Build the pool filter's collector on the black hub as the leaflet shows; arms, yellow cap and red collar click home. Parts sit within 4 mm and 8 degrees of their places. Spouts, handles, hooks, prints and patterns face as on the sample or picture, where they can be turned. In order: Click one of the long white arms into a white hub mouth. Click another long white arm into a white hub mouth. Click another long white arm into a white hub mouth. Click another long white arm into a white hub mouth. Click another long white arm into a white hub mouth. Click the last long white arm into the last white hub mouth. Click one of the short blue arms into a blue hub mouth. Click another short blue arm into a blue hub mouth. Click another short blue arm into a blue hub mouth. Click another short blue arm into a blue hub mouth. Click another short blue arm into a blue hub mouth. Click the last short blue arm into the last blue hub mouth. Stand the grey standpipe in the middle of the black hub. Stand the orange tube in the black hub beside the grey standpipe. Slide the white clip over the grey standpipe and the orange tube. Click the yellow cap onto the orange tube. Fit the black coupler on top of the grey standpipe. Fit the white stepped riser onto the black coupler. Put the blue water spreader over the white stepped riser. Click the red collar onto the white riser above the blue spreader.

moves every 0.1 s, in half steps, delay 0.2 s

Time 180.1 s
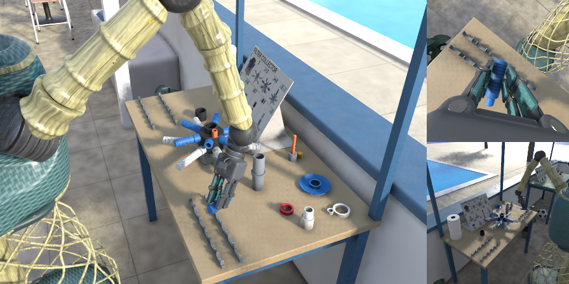C535 R500716488469588464425501566027e478553485

R475476617501462502500
R477476616501464502500
R477476613501464502500
R477480610501464502500
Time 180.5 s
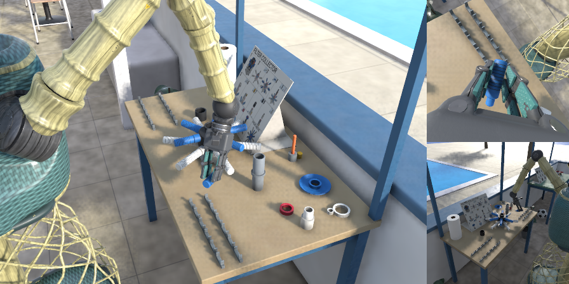C535 R495711513480588457409500542027e470550502

R481496597500470500500
R485514577502478499500
R492532552503488500500e506530540
R499542530501494502500e517534528
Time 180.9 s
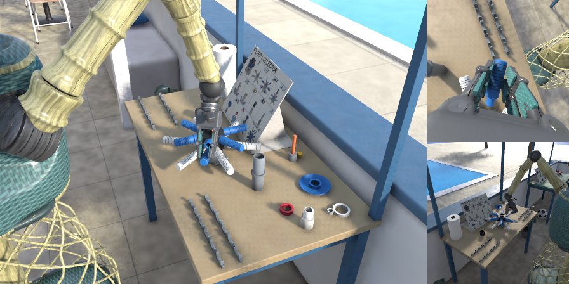C535 R490708536491588453402500519027e464552517

R502538514e516530521
R501524507e508518512
hold
hold
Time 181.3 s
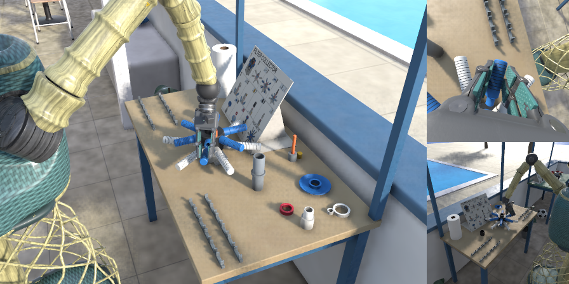C535 R490716542493588453401499514027e466558522

R502500499
hold
R500500500
hold
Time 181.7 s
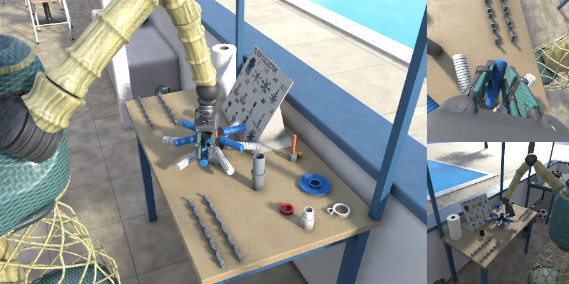C535 R490717542493588453401500514027e467558522

hold
hold
R500498500502500499500
R499496498506500498500
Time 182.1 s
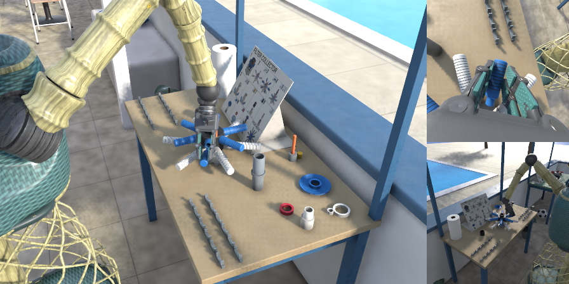C535 R490717542493588453401500514027e466558522

R497492497509500498500
R497490497510500499500
R499492498508500501500
R500496500507500499500
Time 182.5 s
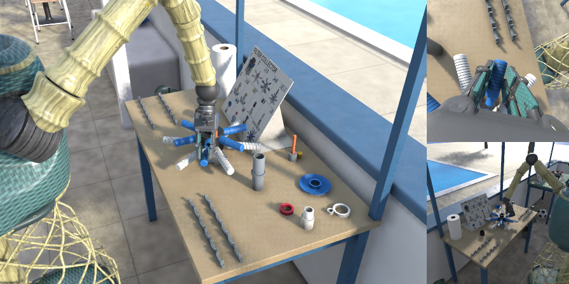C535 R490716542494590457401500514027e466556520

hold
hold
hold
hold
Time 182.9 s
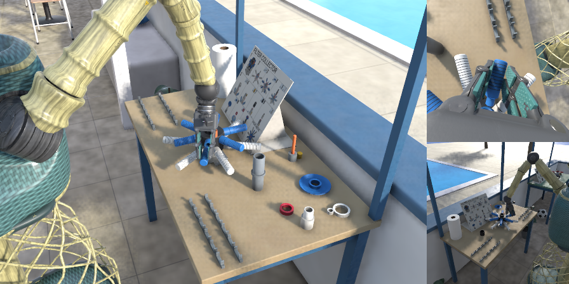C535 R490715542494592461401500514027e466554516

hold
R501498510
R503498519
R504500523
R504500523
